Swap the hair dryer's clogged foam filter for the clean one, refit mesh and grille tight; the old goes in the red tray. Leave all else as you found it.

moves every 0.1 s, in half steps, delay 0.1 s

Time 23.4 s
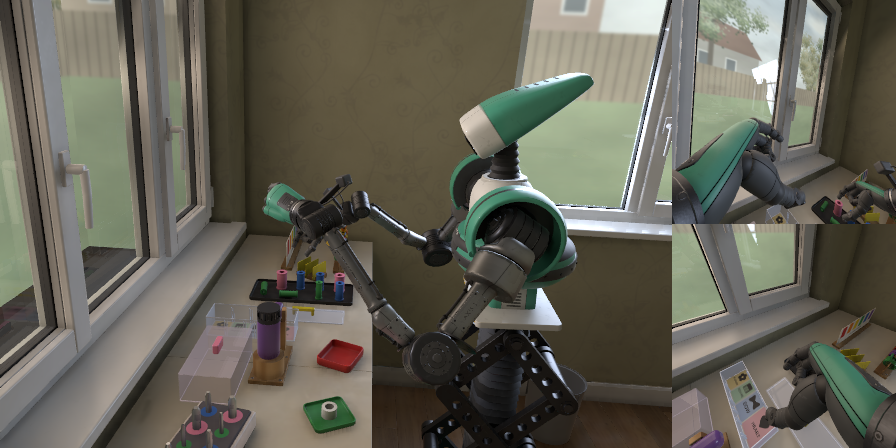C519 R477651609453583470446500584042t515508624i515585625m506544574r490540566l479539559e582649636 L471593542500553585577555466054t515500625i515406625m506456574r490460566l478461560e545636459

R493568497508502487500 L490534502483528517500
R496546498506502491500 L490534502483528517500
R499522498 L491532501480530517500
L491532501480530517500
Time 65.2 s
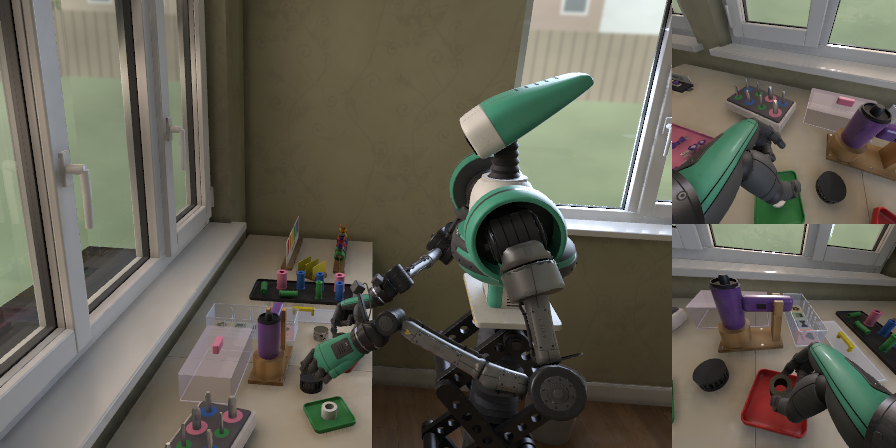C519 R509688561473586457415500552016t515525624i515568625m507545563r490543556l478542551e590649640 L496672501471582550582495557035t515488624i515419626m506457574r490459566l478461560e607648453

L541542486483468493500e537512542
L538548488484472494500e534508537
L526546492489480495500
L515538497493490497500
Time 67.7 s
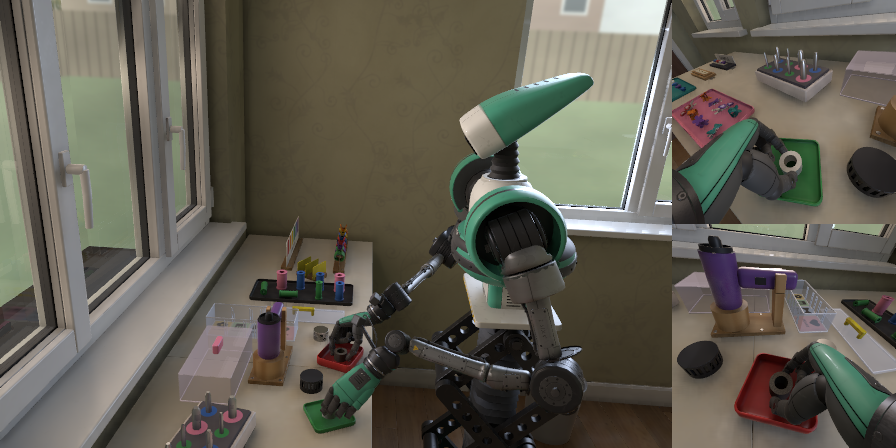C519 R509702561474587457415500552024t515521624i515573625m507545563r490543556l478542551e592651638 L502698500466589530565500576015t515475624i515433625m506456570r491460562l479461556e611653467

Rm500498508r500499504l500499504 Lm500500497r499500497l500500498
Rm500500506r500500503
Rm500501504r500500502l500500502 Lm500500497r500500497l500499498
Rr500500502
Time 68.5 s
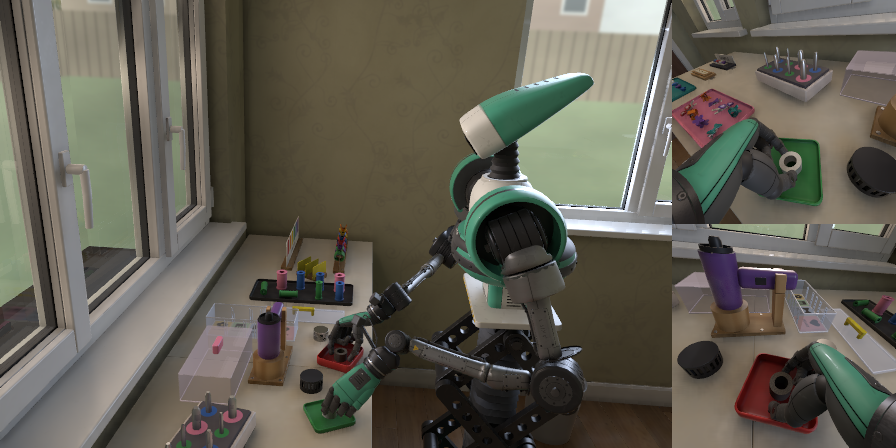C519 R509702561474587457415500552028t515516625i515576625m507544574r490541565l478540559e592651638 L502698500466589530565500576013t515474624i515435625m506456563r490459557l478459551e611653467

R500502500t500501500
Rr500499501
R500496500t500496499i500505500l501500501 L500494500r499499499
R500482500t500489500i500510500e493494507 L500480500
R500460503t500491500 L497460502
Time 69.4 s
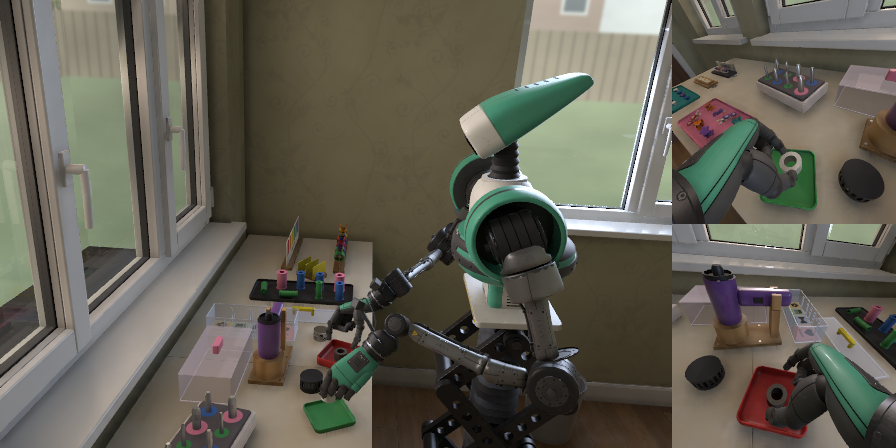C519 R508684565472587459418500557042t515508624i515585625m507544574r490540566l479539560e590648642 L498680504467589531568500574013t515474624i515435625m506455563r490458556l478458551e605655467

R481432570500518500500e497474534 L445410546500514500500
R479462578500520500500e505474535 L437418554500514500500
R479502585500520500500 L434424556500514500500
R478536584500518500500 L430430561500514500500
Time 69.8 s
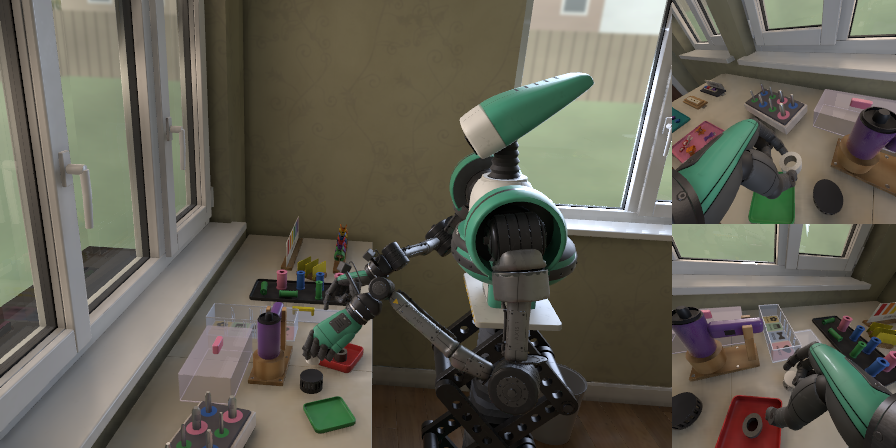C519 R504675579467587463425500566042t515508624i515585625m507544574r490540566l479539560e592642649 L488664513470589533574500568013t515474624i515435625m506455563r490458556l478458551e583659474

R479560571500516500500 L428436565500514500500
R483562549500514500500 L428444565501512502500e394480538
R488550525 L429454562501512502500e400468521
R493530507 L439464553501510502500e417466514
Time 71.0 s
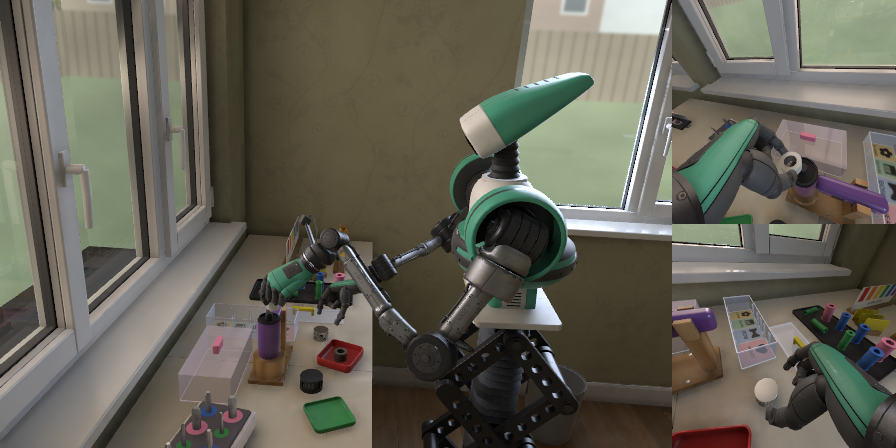C519 R500690593463587466433500574042t515508624i515585625m507544574r490540566l479539560e595642650 L464648534475589537582500557013t515474624i515435625m506455563r490458556l478458551e552650482

R494514495500502500500t500507500i500495500l500500499 L490508514
R489524491t500503500i500499500l500499500 L488514518
R486532488t500503500i500497500 L490518517501500502500t499491498i501508498r500499500
R485536486t500499500i500499500 L494524512
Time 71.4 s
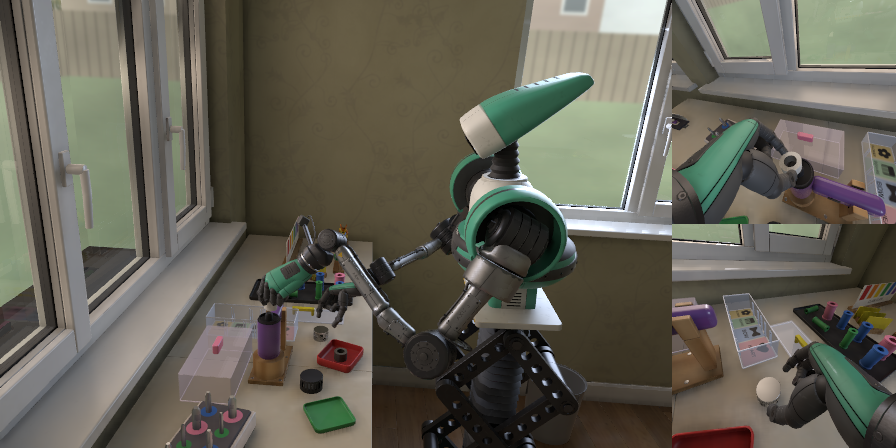C519 R498694591463587467434500575035t515513624i515582625m507544574r490540566l479539560e594645647 L462650537475589537582500557013t515474624i515435625m506455563r490458556l478458551e552650484

R485534486t500501500i500498500 L499526506t500489498i502510498
R489526488t500506500i500493500e487510485 L501526502t502482495i503516495
R491518491t500503500i500496500e489506491 L500524500i503518495
R495510496t500506499i501494499m500500499r500501499l500501499 L499524498t502481495i503519494
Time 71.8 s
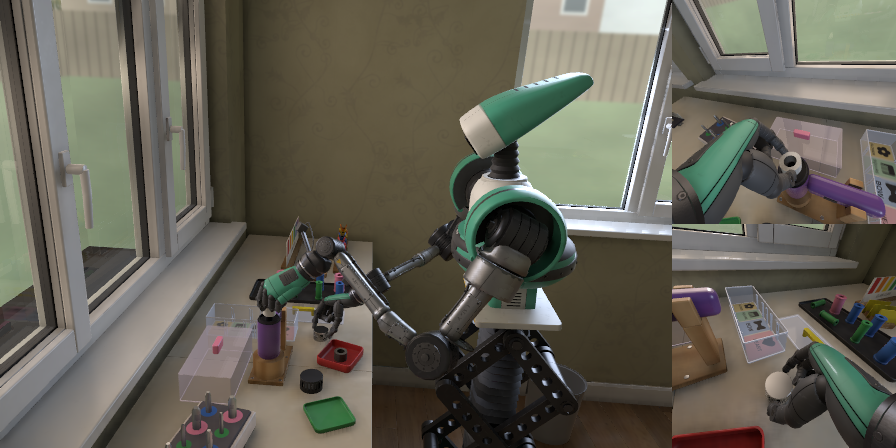C519 R495701589463587467433500575028t515517624i515576626m507544574r490540566l479539560e592647643 L462655538474589538582501557013t515473624i516435625m506455563r490457556l478458551e554652484

Rt500501500i500497500m499500500r500501500l500501500 L500526500
R500500500t500504500i500495500 L500522500
Rt500502500i500497500 L500516500t501480494
Rt501510498i501490498m500500498r500500498l500500498 L502512499
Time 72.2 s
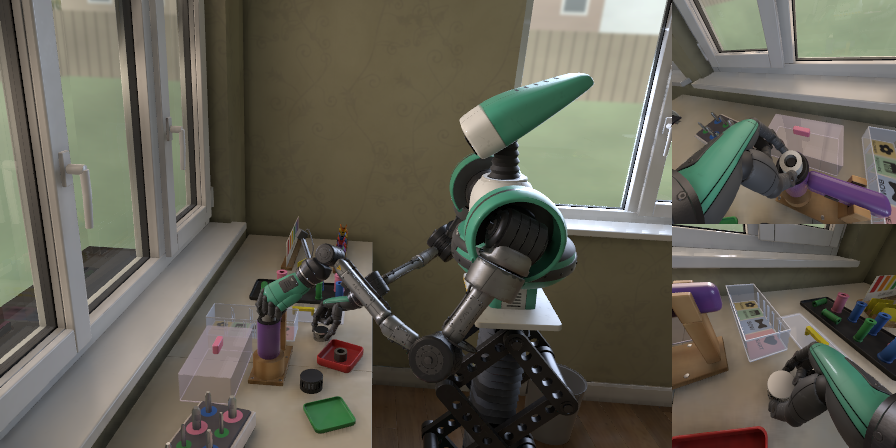C519 R495701588463587467434500575026t515518624i515574626m506543574r490541566l478540560e591647643 L462658538474589538582500557014t516474624i516434625m506455563r490457556l478458551e555652484

R500500500502500499500t501518496i502483496m501500497r500500497
Rt501519496i502482496m501500497l501500497
Rt501520496i502480495m500500497r500500497l501501497
Rm500500497r500500497
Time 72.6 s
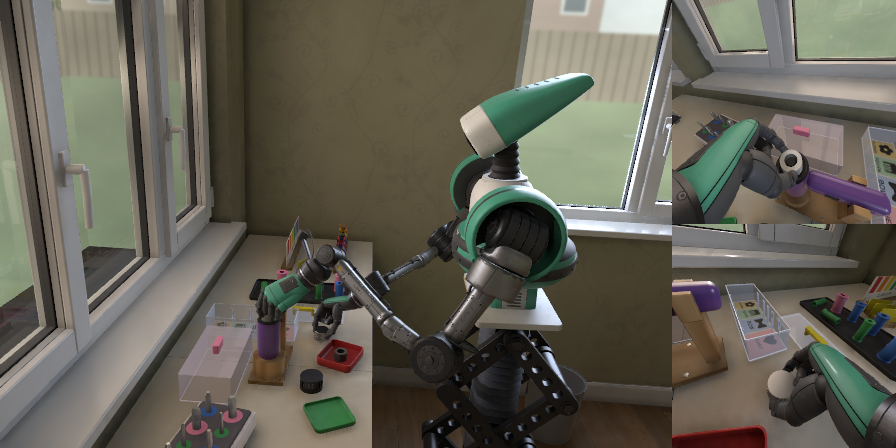C519 R495701588463587467434500575023t515520624i515573625m507543571r490541563l479540557e591647643 L462659538473589538582501557015t516474624i516432626m506455563r490457556l478458551e555652484

Rm500500497l500500498
Rm500500497r500500497l500500498 Lt500482495i501519494
L500512500t500492498i500509498
Rm500500497r500501497l500501498 Lt500501500i501500500
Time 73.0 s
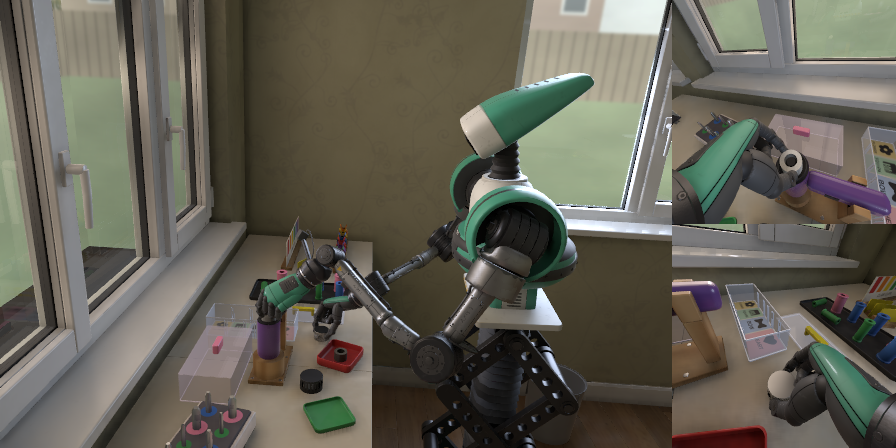C519 R495701588463587467434500575023t515520624i514572625m506544567r490541559l479540554e591647643 L462659538473589538582501557016t516475624i515432625m506455563r490457556l478458551e555652484

L502514499i501499500
Rm500500497r499501498l500501498 Lt500501500i501499500
L500506500t500502500i500498500
Lt500503500i500496500
Rm500502499r500501499 Lt499508500i499490500m500501505r500502503l500502504
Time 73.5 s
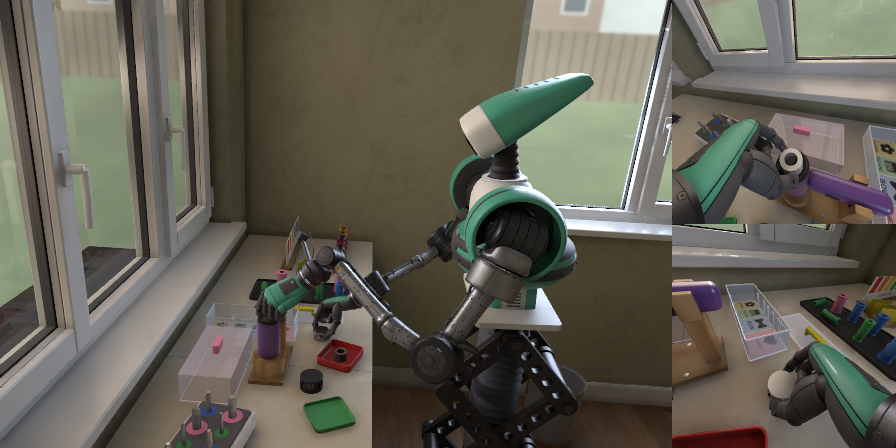C519 R495701588463587467434500575023t515520624i514572625m506544563r490542557l478541552e591647643 L462660538473589538582501557019t516477624i517431625m506455563r490457556l478458551e555652484

L500504500t499501500i498494500m500502507r500503504l500501503
L500496500t500505500i498489500m500502507r500502506l501503504
L500480500t500508500i499489500m500500506l501501504
L503462498t500514500i500487500m500499504l500500503
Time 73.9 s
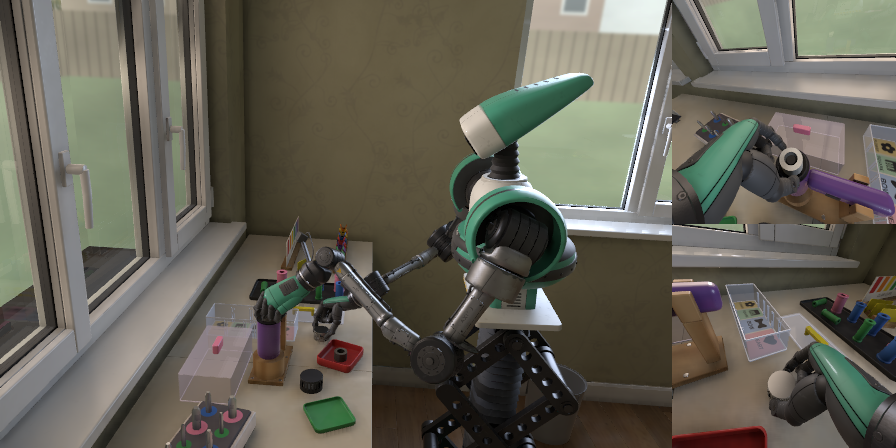C519 R495701588463587467434500575024t515520624i514572625m506545563r490542556l478542551e591647643 L462659538474589537582500557028t515482624i515421625m506457570r490460561l478461555e555652484

L509454496497504500500t500517500i500487500m500499503r500500502l500500503
L523460491492510499500r500500502e489490484
L541476486487518495500t500507500m500500501r500500502l501500502
L552498480484524494500r500500502
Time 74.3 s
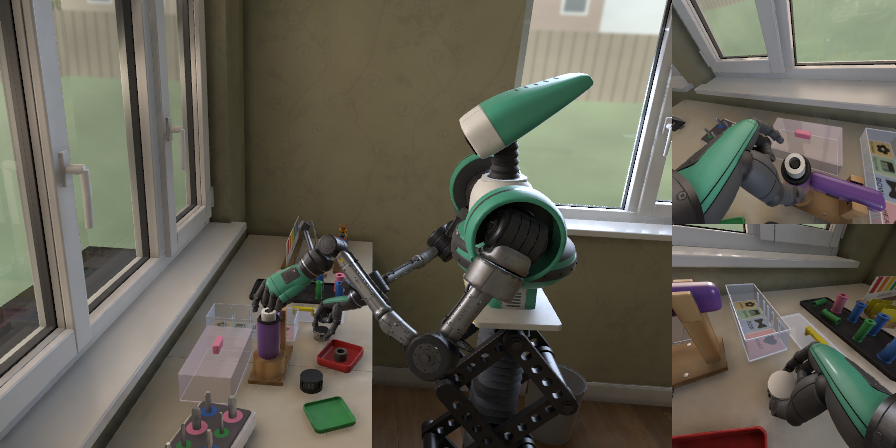C519 R495701589463587467434500575024t515520624i514572625m506545563r490542556l478542551e591647643 L465651537476591535585502553053t515500624i515407625m506456573r490460564l478461558e553651481

L555516481481526494500r500500502l501500501
R500490500 L551532482478528493500
R500480500 L544544486480530492500
R498460497 L536556489480530492500
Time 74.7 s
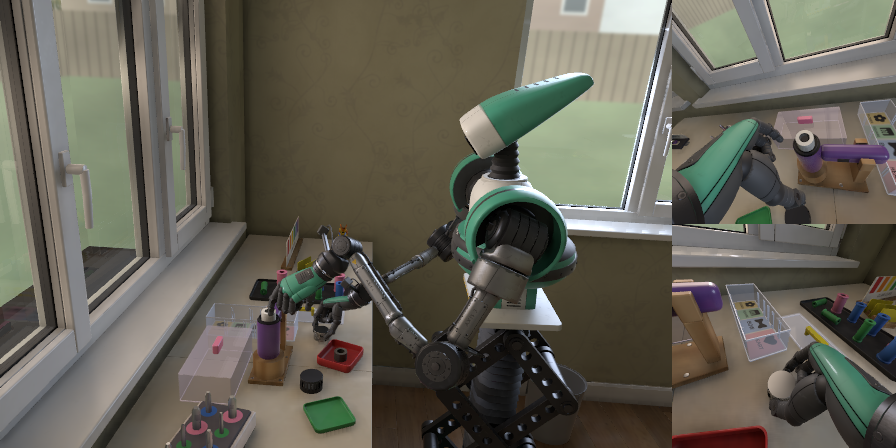C519 R495700588463587467434500575024t515520624i514572625m506546563r490542556l478542551e591647643 L477656532486596525594504535055t515501625i515406625m506457574r490460566l479461560e559651472

R495440493500498500500 L532564490479528495500
R487424482500496500500e477490506 L529568489479528495500
R479416471500492500500e463490499 L529572492480528492500
R471414459500488500500 L527572493481528494500
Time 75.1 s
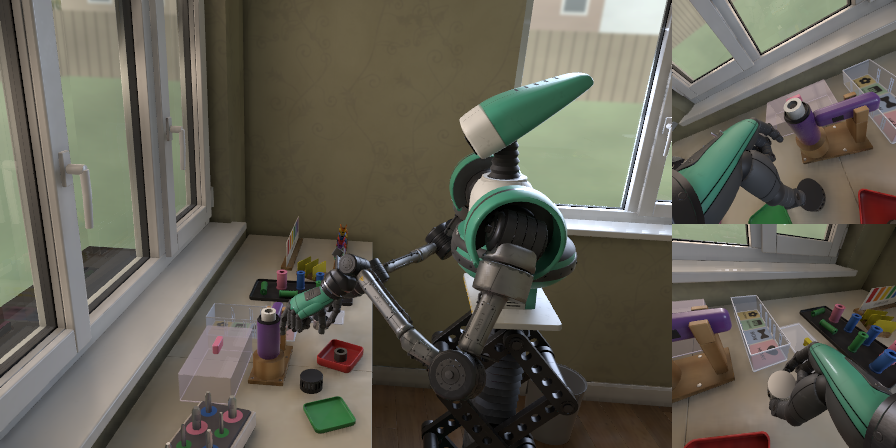C519 R493687586464587467432500573024t515520624i514572625m506546563r490542556l478542551e587645644 L484669530495599512599504514055t515501625i515406625m506457574r490460566l479461560e564651465

R466416451500488500500 L524574493482526495500
R461420444500488500500 L518560495488518496500e509494479
R459426441500488500500 L510542498493510497500
R456430438500486500500 L504520499497504500500
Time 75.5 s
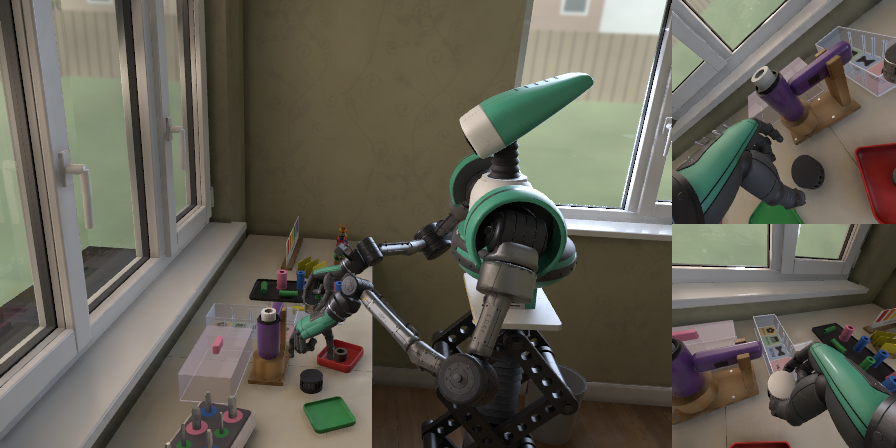C519 R486670575467587464426500567024t515520624i514572625m506546563r490542556l478542551e575645637 L488684528500600501600500498055t515501625i515406625m506457574r490460566l479461560e566650460

R457434435500486500500t500520495i503480495r500501499l500500499e431486453 L502508499
R455436432498488501500e431480451
R452440431498488501500e433478447
R453448433500488500500e439476445
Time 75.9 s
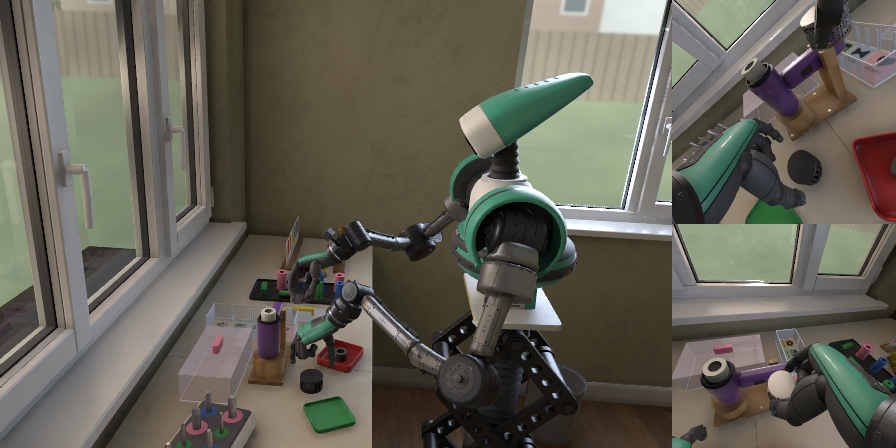C519 R476656561471587460420500560024t514520624i515573625m506546563r490543556l478542551e560641627 L489685528500600500600500496055t515501625i515406625m506457574r490460566l479461560e566650460

R457462435500490500500e448476446
R466474448500492500500
R476488466501494502500
R489496484
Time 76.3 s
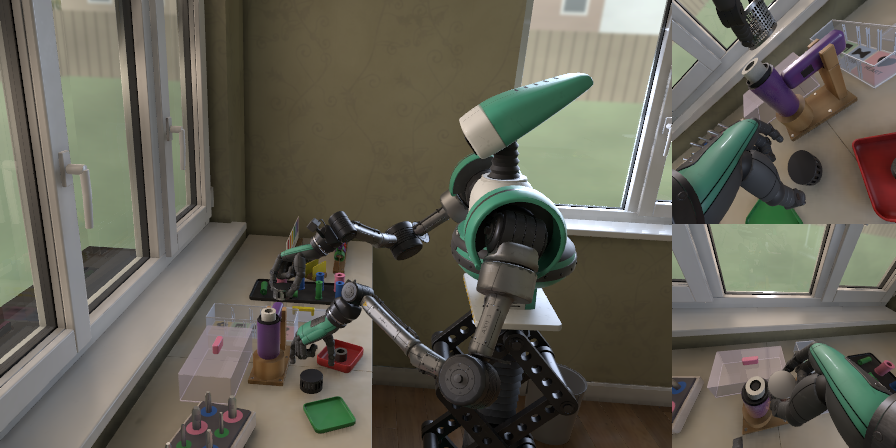C519 R467649548474587459416500554024t514520624i515573625m506546563r490543555l478542551e551637617 L489685528500600500600500497055t515501625i515406625m506457574r490460566l479461560e566650460

R497498495
R500498500498500501500
hold
Rt503520496 L500500500i500502500
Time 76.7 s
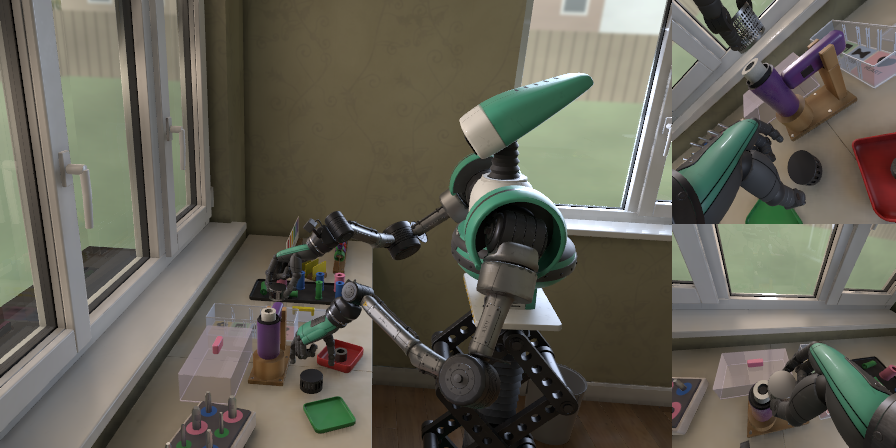C519 R467649548474587458415500553024t514520624i515573625m506546563r490543555l478542551e551637617 L489685528500600500600500497055t515501625i515406625m506457574r490460566l479461560e566650460

R495498493497500500500 L500506500t500496500i500505500
R489500484496500498500 L501514502i500505500
R482504474495500496500 L503526500t500496500i500505500
R478510469495500496500 L503538500t500496500
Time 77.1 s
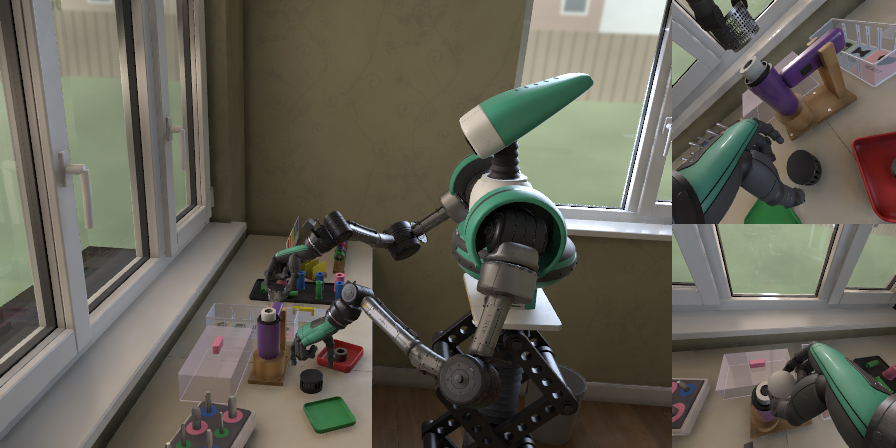C519 R465649544475586456415502553024t515520624i515572625m506546563r490543555l478542551e550636614 L489688528500600500600500497048t515497625i515411625m506457574r490460566l479461560e567650461

R483518473494500499500 L502542499i500504500
R491528484497500500500 L502540499t499500500i500501500
R497534495 L501534502t500496500i500505500
R500534500 L502526503t500491500i500505500
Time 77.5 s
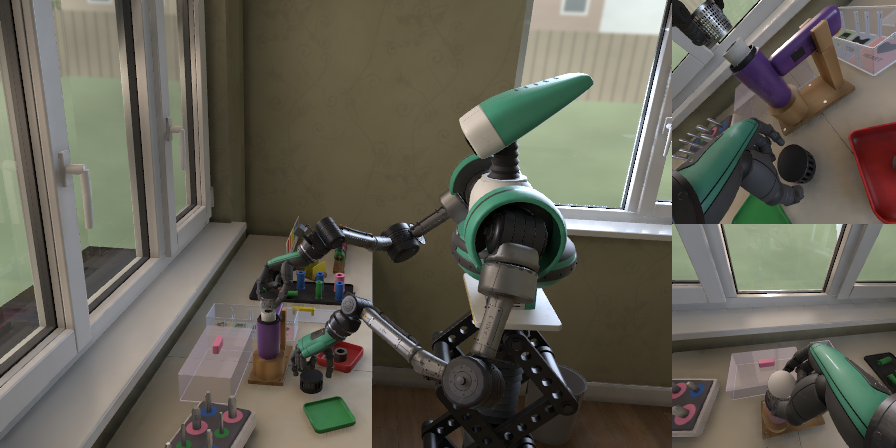C519 R462654540476586454415505553024t515520624i515572625m506546563r490543555l478542551e550637610 L489696528500600500600500497045t515495625i515414625m506457574r490460566l479461560e569652461

R501528502 L501516502t500489500i500505500
R500522500 Lt500497500i500505500
R500518500 Lt500501500i500502500
R500516500 Lt501494499i501510499m500500499r500500499l500500499
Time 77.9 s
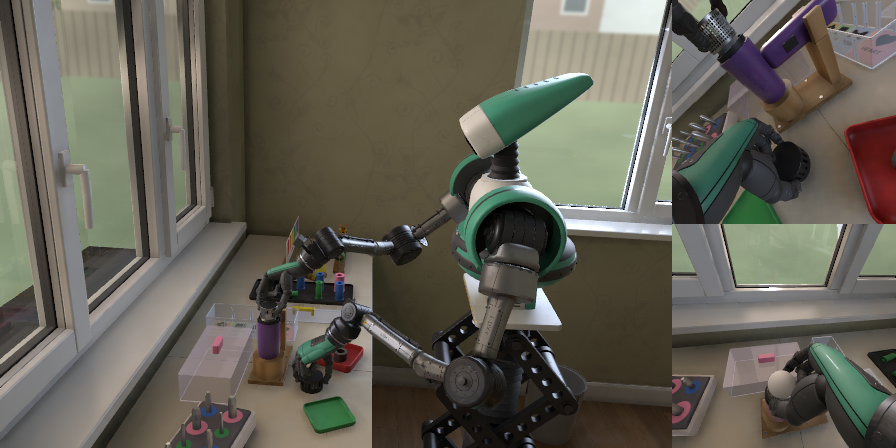C519 R462660540476585454415504553024t515520624i515573625m506546563r490543555l478542551e551639610 L489699528500600500600500497036t515489625i515419625m506457574r490460566l479461560e569652462

Lt501484498i501516498m500500497r500500497l500500497
R500502500 Lt501479497i502519497l501500497
Lm500500497r500500497
Lt501478497i502521497m500500497r500500497l501499497
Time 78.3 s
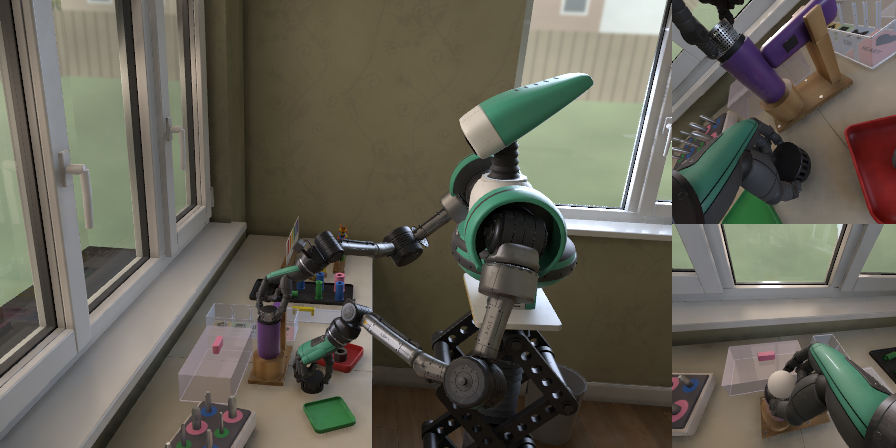C519 R462661540476586454415504553024t515520624i515573625m506546563r490543555l478542551e552639610 L489699528500600500600500497034t515488624i515421625m506456571r490460563l479461557e569652462

R500500500t501518496i502482496 Lm500500497
Rt501508499i501492499 Lm500500497r500500497
R500502500t500499500i500501500 Lm500500497r500499497l500500498
hold
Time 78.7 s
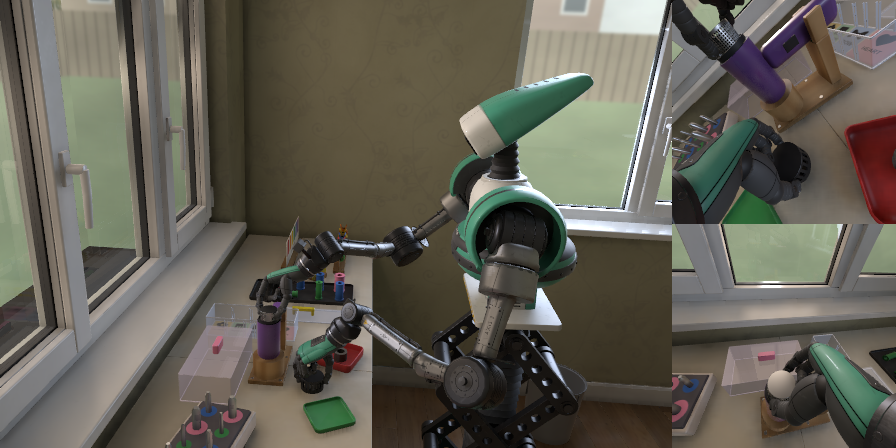C519 R462661540476585454415504553025t515520624i515573625m506546563r490543555l478542551e552639610 L489699528500600500600500497034t515487624i515421625m506456567r490460560l479460554e569652462

Rt500499500i500502500 Lt501480497i502520496m500500497r500499497l500500498
Rt500498500i500502500
Rt500496500i500504500
R500490500t500493500i500507500m500499505r500498504l501499503 Lt501481497i502518497m500499498r500499499l500499499
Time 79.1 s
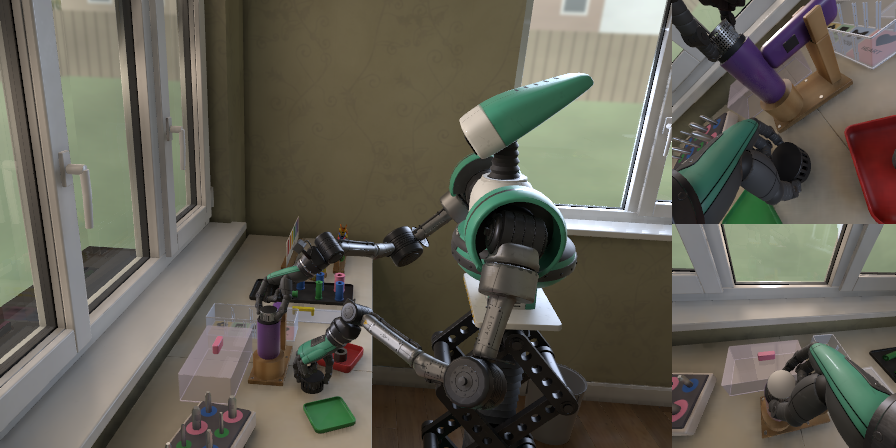C519 R462661540476586454415504553031t514516624i515577625m506545563r490543556l478542551e552639610 L489699528500600500600500497034t515488624i515422625m506456564r490459557l479460552e570652462

R500478500m500498507l500499503
R500478500m500498507r500498507l501498506e492490506 Lm500499499e480484485
Rm500500506r500500504l500499503 Lt501480497r499499499l500499499e457466467
R500498500m500500505r500500503 L499500498499502498500e444454461
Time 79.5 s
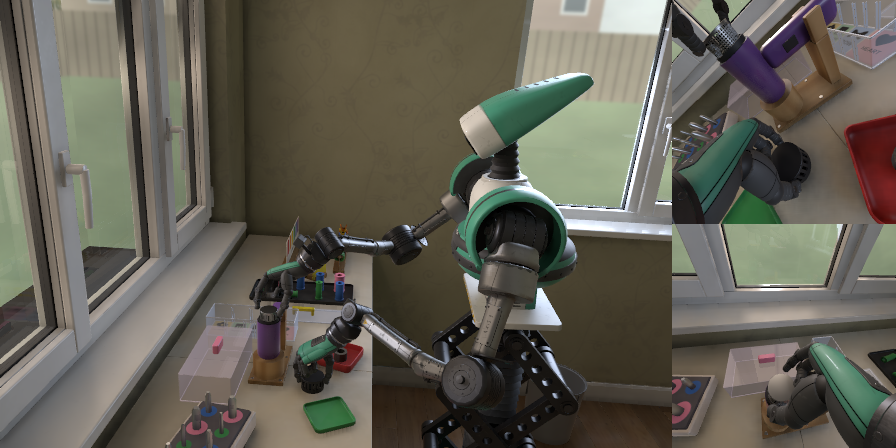C519 R462658541476585454415504553037t514511624i515582625m506543571r490541562l478539556e551638611 L489699528499600500600501497034t515488624i515422625m506455563r490458556l478459551e565649458

Rr500500502l500500502 Le443450464
Rr500500502l500500503 Le445450470
Rr500500502l501500502 Le447450476
Rt500501500r500500502l501500502 Le450450481
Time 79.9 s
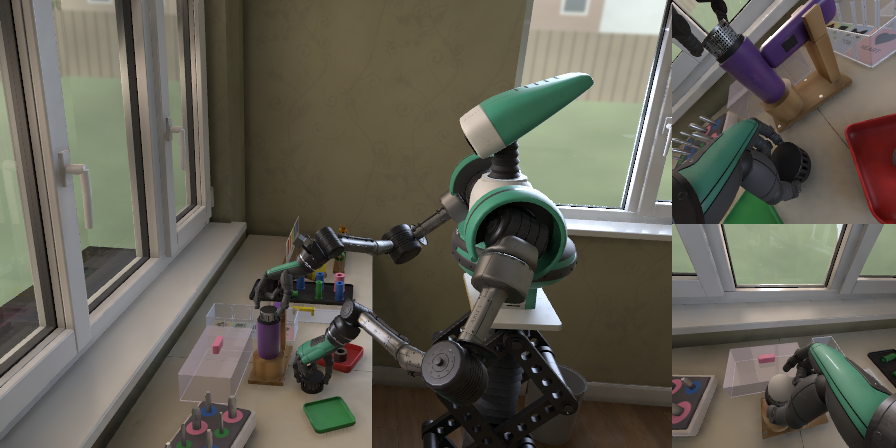C519 R462658540476586454415504553037t515511624i515582625m506543574r490541564l478539558e551638611 L489699528500600500600500496034t515488624i515422625m506455563r490457556l478458551e554638452

Le452448487
Rr500499501 Le453448492
Le455448495
Le456450499
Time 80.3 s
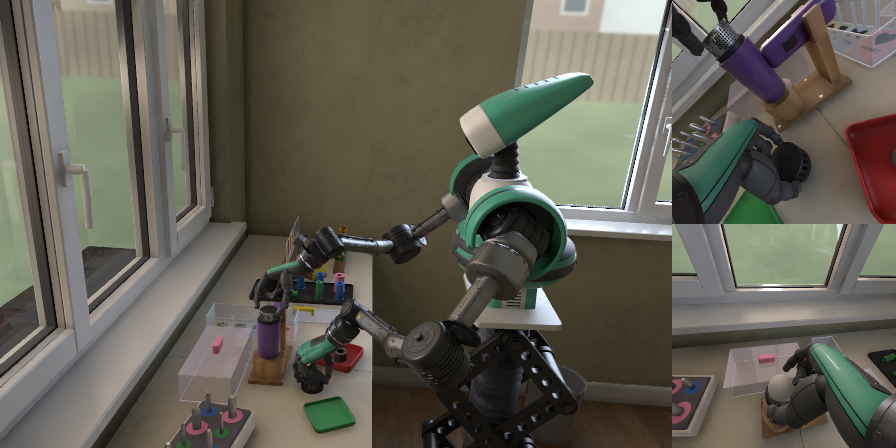C519 R462658540476586454415504553037t515511624i515582625m506543574r490540566l479539559e551638611 L489699528500600500600500496034t515488624i515422625m506455563r490457556l478458551e544627450

L500498500500500500500e458448503
Le459448507
Le461446510
L500500500e462446515
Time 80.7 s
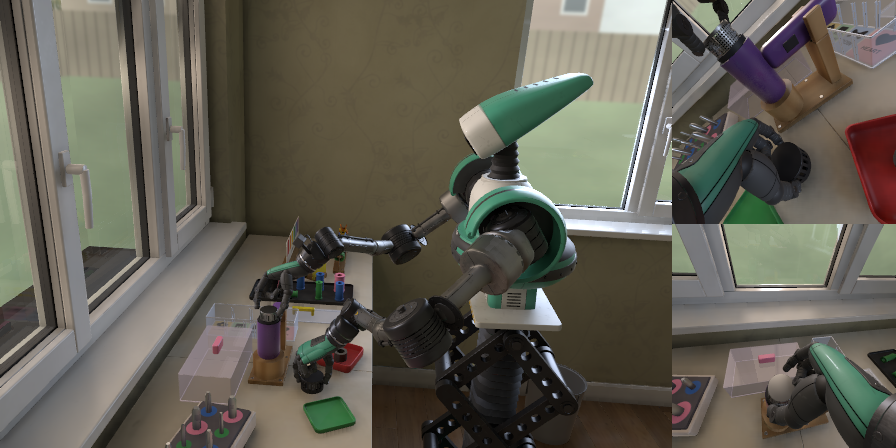C519 R462658540476586454415504553037t515511624i515582625m506543574r490540566l479539559e550638611 L489699528500600500600500496034t515488624i515422625m506455563r490457556l478458551e535616451

Le462444519
Le463444524
R502490503 L499494498e469448522
R503468508 L499482498e484462509
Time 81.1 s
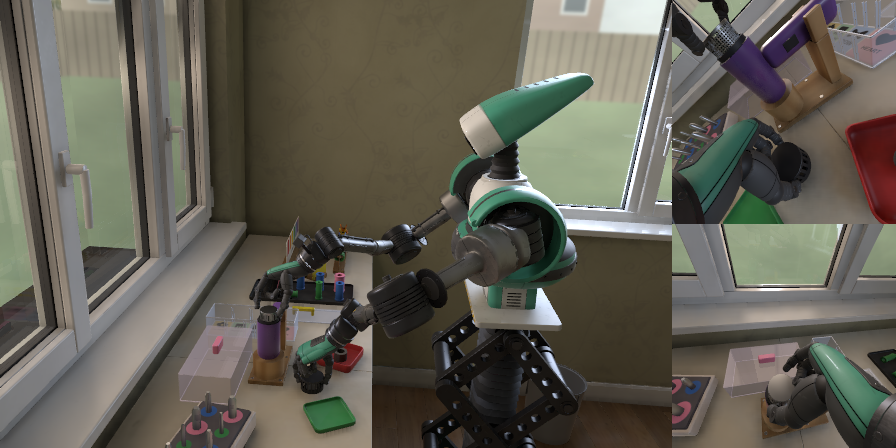C519 R462657541476586454415504553037t515511624i515582625m506543574r490540566l479539559e550638611 L489698528500600500600500496034t515488624i515422625m506455563r490457556l478458551e528605456

R505454521500504500500 L500468500499498498500e496474498
R512462548500510500500 L500450500499494498500e500476493
R518480575500514500500 L497440502500486500500e498476494
R522498594502518499500 L491440504498476501500e494480502
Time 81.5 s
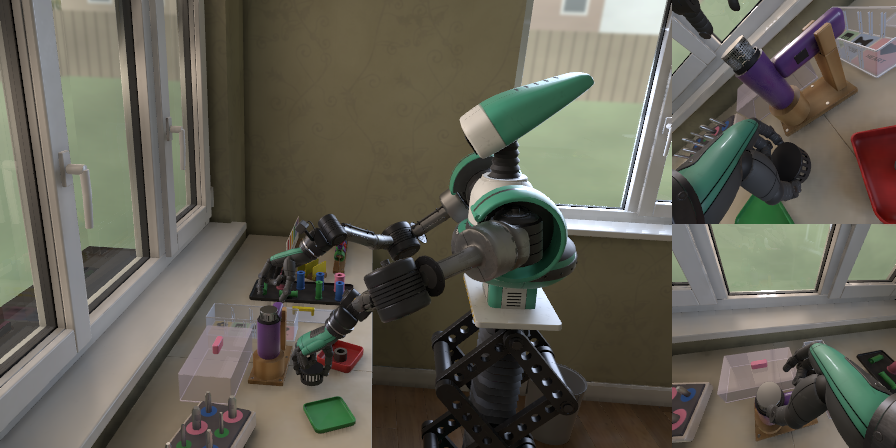C519 R464650550473586456419504558037t515511624i515582625m506543574r490540566l479539559e552637617 L489689528500600500600500501034t515488624i515422625m506455563r490457556l478458551e527600455

R522504602503520500500 L487444506500470500500e490484514
R525510605503520500500 L486450508499466498500
R523510606501520502500 L485454506499464498500
R524512603503520500500 L486456505500464500500
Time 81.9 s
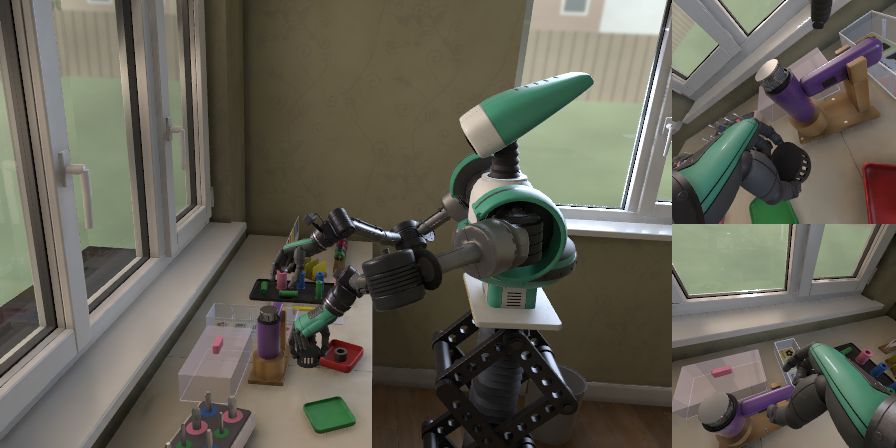C519 R470652575465586462429503571037t515511624i515582625m506543574r490540566l479539559e561640629 L485677529500600500596499528034t515488624i515422625m506455563r490457556l478458551e525597458

R524512603503520500500 L487454506500464500500
R524512603503520500500e546498558 L487454506498464501500
R524512603503520500500e545492557 L485456506498462501500e483484531
R522512597502520499500e544492549 L486456505500462500500e484476533
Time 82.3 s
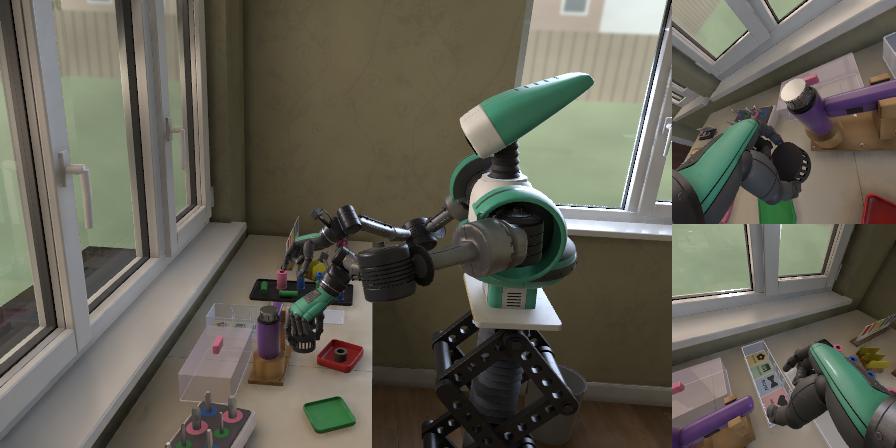C519 R474655597460586469440501580037t515511624i515582625m506543574r490540566l479539559e571640641 L482668530500600500585500553034t515488624i515422625m506455563r490457556l478458551e522595464

R517508581500516500500e539492538 L485454506500464500500e486478532
R512506555501510502500 L486454505499464498500e487486531
R507504531503506500500 L486454505499464498500e489490530
R504502512 L486456505500464500500e491490529
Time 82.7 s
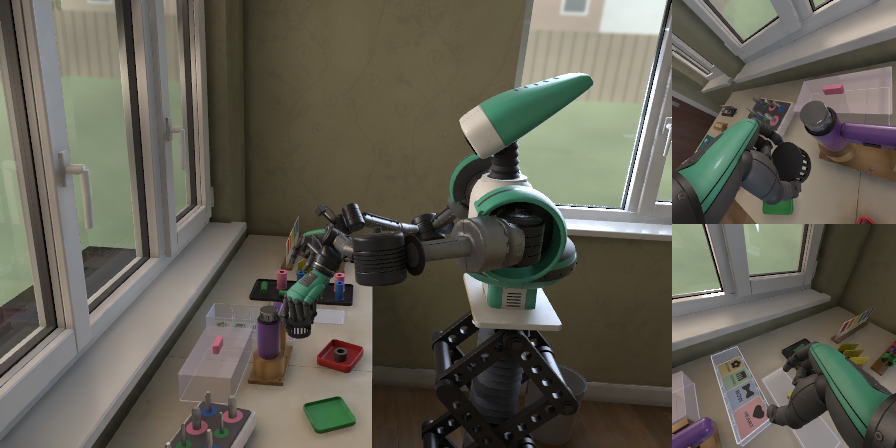C519 R477656608457586473446500584037t515511624i515582625m506543574r490540566l479539559e577639648 L480658531500600500568500574034t515488624i515422625m506455563r490457556l478458551e519591470

L485458506500464500500e490486534
R500500500 L485458506500464500500e491476533
L481460508498464501500e492468537
L477466509498464501500e493468542
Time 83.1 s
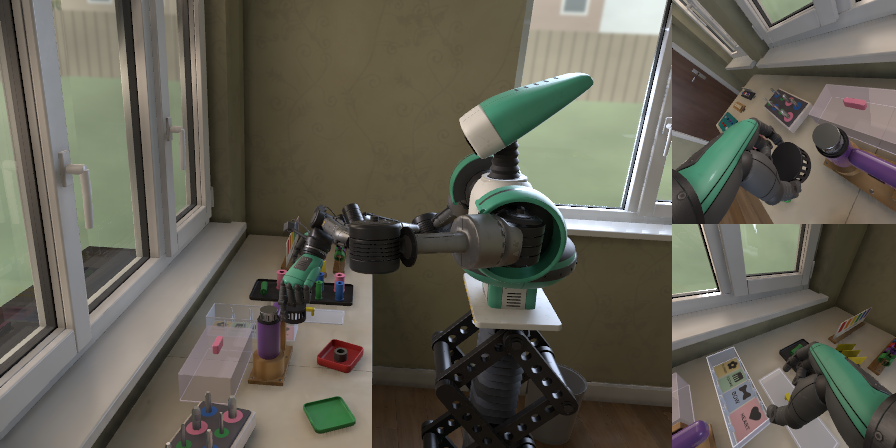C519 R477656608458586473446500584037t515511624i515582625m506543574r490540566l479539559e577638648 L476650533500600500546500589034t515488624i515422625m506455563r490457556l478458551e518587477

L472474510500466500500e491472550
L471480511499468498500e496472547
L472486510500472500500e496478547
L479490508500480500500e500484532
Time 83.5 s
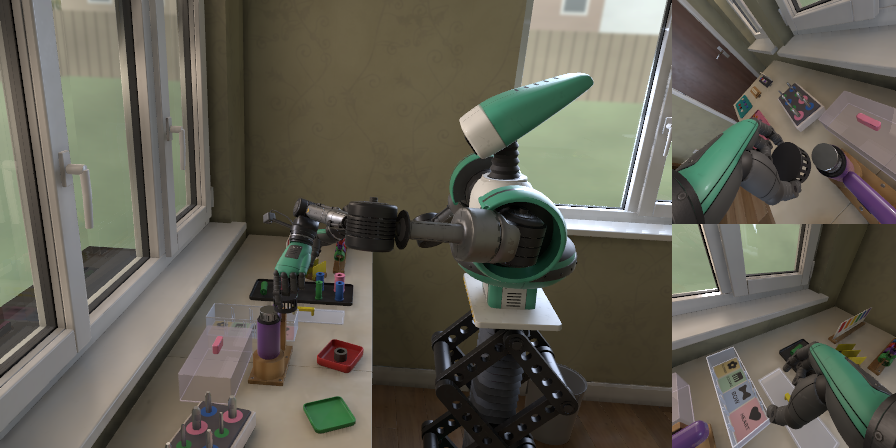C519 R477656608458586473446500584037t515511624i515582625m506543574r490540566l479539559e577639648 L471646535500600500527500596034t515488624i515422625m506455563r490457556l478458551e516581487

L488494504500490500500e499492520
L494496502501496502500
hold
hold
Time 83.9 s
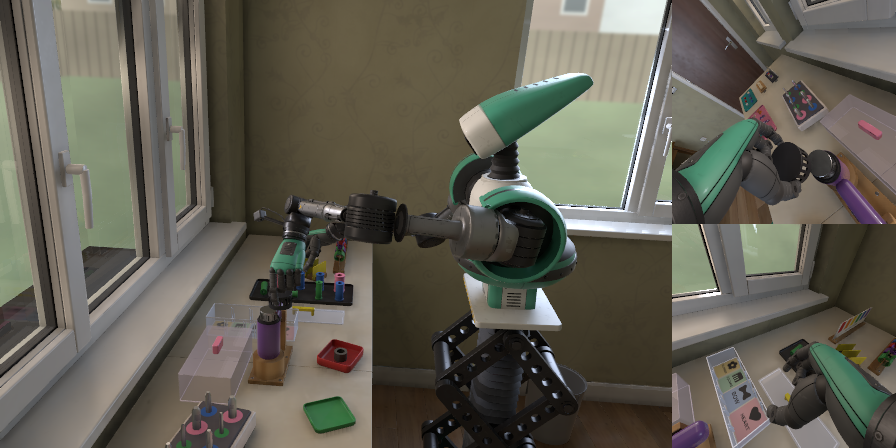C519 R477656608458586473446500584037t515511624i515582625m506543574r490540566l479539559e577639648 L469646535500600501522500598034t515488624i515422625m506455563r490457556l478458551e516580490

Lt502480498
L498500501
L490500507
L480502514
L471506518497500500500
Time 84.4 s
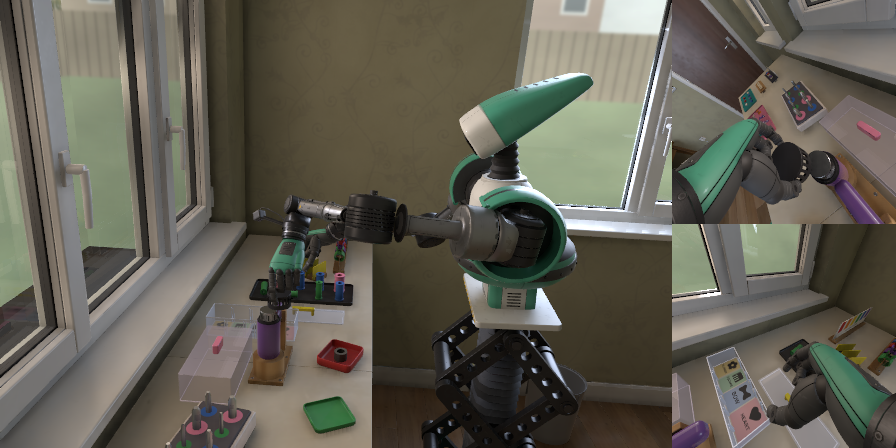C519 R477656608458586473446500584037t515511624i515582625m506543574r490540566l479539559e577639648 L467646537500600501522500598034t516488625i515422625m506455563r490457556l478458551e516581492

L469514519
L479522515
L489528508
L496532501t501481497
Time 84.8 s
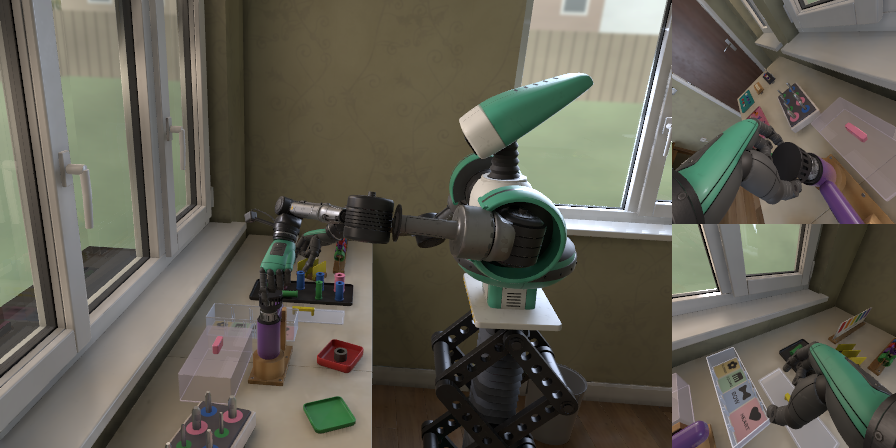C519 R477656608458586473446500584037t515511624i515582625m506543574r490540566l479539559e577639648 L462650540500600499522501598034t516488625i515422625m506455563r490457556l478458551e516584499

L500532500
L500526500
L500520500
L500514500
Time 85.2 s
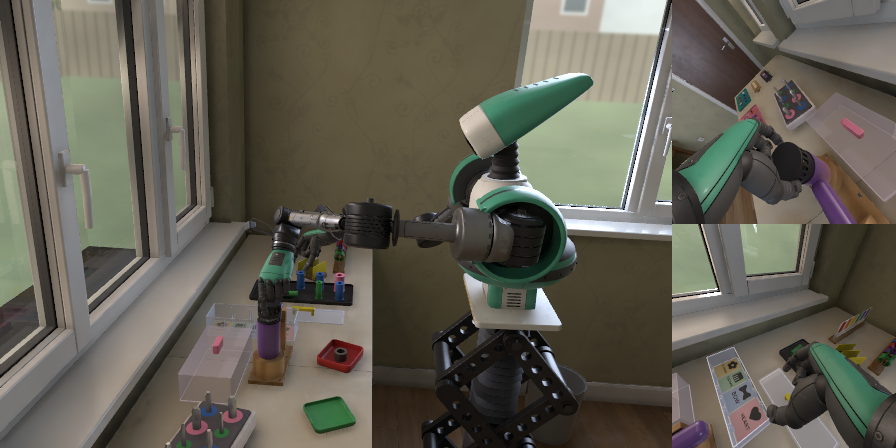C519 R477656608458586473446500584037t515511624i515582625m506543574r490540566l479539559e577639648 L462656540500600499522501598034t516488625i515422625m506455563r490457556l478458551e516588500

L500512500
hold
Lt501480497i501519497
hold
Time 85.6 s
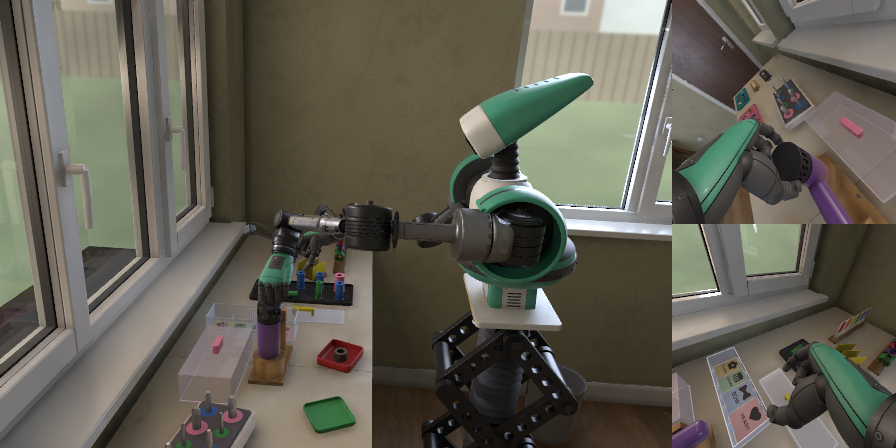C519 R477656608458586473446500584037t515511624i515582625m506543574r490540566l479539559e577639648 L461657540500600499522501598034t515487624i515421625m506455563r490457556l478458551e516588500

hold
L502504499500530500500e499482474
L502504499500564500500
L503504498502592499500
L500506497500608497500t500482498i503519497e506468408
